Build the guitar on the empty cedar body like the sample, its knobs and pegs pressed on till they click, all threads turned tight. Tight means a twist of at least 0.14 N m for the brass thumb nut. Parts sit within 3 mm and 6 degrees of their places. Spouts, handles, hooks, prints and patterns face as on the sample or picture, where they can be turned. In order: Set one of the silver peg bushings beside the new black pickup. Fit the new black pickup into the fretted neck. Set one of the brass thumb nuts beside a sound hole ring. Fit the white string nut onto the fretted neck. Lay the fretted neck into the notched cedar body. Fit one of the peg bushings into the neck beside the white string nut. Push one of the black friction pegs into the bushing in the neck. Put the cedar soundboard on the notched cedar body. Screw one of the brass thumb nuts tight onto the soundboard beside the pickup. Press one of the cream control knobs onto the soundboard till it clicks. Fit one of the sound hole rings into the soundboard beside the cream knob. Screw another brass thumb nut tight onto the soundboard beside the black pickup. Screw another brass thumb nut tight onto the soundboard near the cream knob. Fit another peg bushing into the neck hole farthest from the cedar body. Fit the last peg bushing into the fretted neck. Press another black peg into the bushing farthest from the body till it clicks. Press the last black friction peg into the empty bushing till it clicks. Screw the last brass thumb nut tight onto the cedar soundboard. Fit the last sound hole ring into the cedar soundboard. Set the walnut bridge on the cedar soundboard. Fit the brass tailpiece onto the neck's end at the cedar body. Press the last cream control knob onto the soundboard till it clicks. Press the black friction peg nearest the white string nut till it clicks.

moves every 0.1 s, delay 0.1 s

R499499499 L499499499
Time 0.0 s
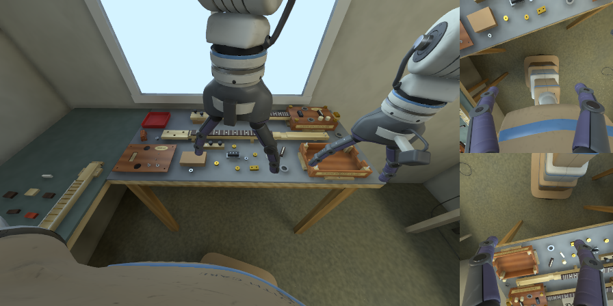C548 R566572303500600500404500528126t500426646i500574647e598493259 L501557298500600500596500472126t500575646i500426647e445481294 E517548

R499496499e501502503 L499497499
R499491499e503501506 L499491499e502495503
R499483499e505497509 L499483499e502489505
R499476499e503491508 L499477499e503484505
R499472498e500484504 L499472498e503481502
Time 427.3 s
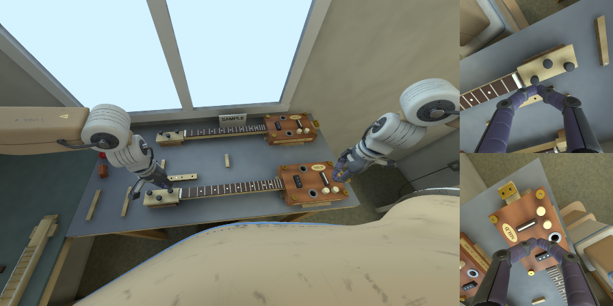C558 R590626309500600500463499407000t500494646i500508646e632539283 L438633300500600501403500524000t500507645i500497646e395540281 E486557

R456498529500490500500e464491550 L449490497499487500500e466485476
R457497529501490500500e461486545 L449496496499488499500e470495474
R459498528501490500500e460485539 L454499496500489500500t500480489i500528482e474499476
R462500526501491500500e460488533 L461501496500490501500t500487493i500519489e481499481
R466500523501492500500 L467502497500491501500t500494496i500510495
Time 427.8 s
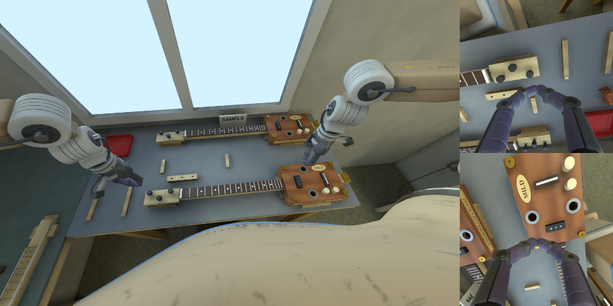C558 R569626325500600499481499402000t500494646i500508646e613535308 L415628299500600500400500501000t500507645i500497646e379533268 E486557

R471502520501492500500 L474503498500493500500t500499499i500502499
R475504516500493501500 L482504498500495500500t500499499i500501499
R482506512500495501500 L489504499t500499499
R489507508501497500500 L496503499
R494507503501498500500 L499502499e500505501
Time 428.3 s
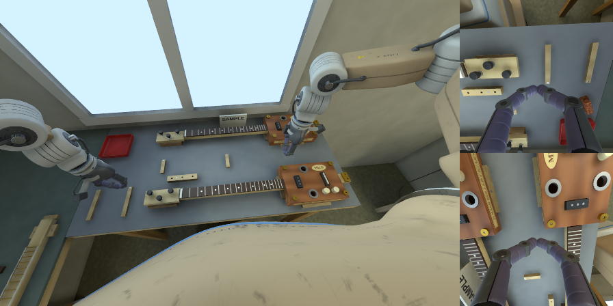C558 R554628335500600499494499400000t500494646i500508646e598534318 L402630298500600500401500490000t500509645i500495646e373534261 E486557

R498505500 Lt500498499e500505501
L501499498
hold
hold
hold
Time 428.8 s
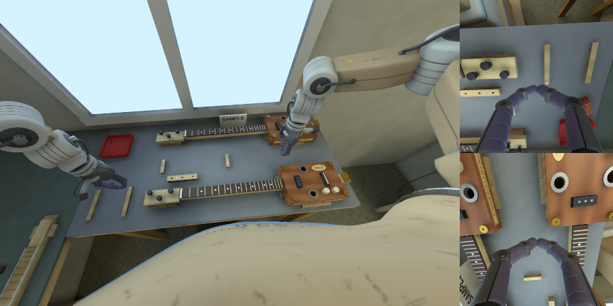C558 R552631337500600500496500400000t500494646i500508646e596536319 L402631298500600500401500490000t500509645i500495646e373535261 E486557

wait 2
R501500499 L502498499
Lt500497499
R501499498
Li500503499
L500499499
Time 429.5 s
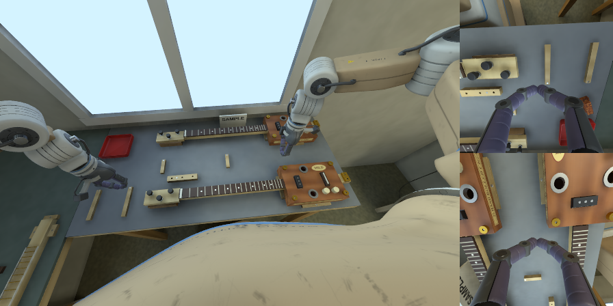C558 R552631337500600500496500400000t500494646i500508646e596536319 L402631298500600500401500490000t500509645i500495646e373535261 E486557

Lt500498499i500503499
Rt500497500i500502500 Lt500503500i500497500
Rt500487500i500511500 Lt500512500i500485501
Rt500481500i500517500 Lt500518500i500478501
Rt500484500i500516500
hold
Ri500504500 Lt500502501i500496500
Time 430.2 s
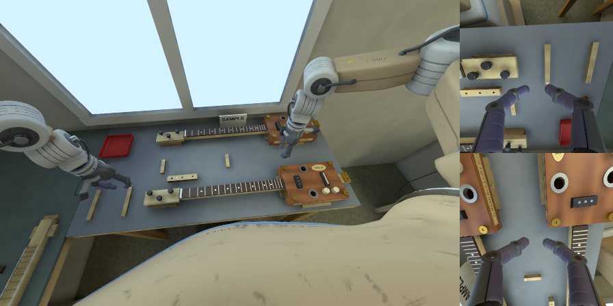C558 R552631337500600500495500400031t500476646i500523646e596536319 L402631298500600500401500490034t500526645i500476647e373535261 E486557

hold
hold
Lt500499500i500501500
hold
Lt500499500
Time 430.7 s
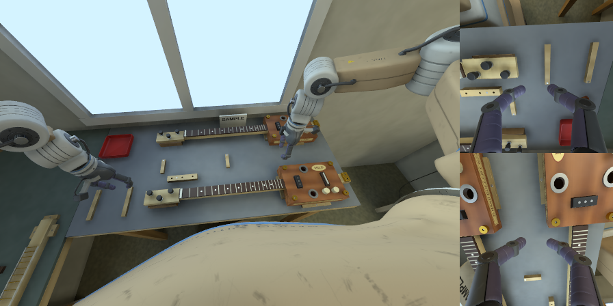C558 R552631337500600500495500400034t500474646i500525646e596536319 L402631298500600500401500490036t500527646i500474647e373535261 E486557

hold
hold
hold
hold
hold
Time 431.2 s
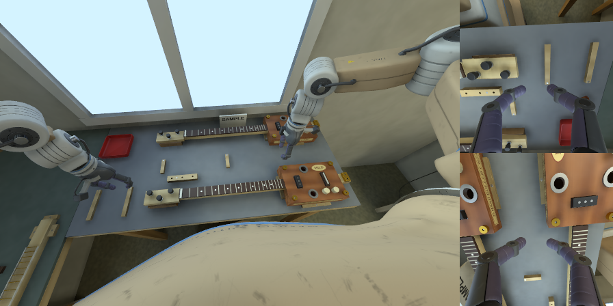C558 R552631337500600500495500400034t500474646i500525646e596536319 L402631298500600500401500490035t500526646i500475647e373535261 E486557

done
